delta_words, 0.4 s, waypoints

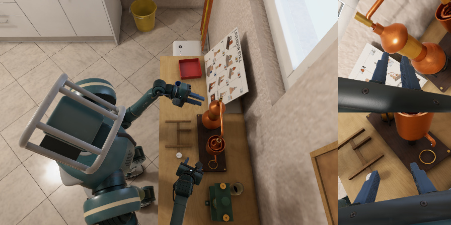R 112 1096 223, 29 72 63, 90 1 -43, 57. L 144 968 494, 93 31 -17, -35 87 -33, 23. Base. Camera 1233, -1 91 41, 100 1 0

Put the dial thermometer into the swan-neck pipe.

R left 68 down 80 away 39 tipaway 1 ccw 10 L left 12 down 49 away 27 tipnear 17 ccw 6 tipleft 19
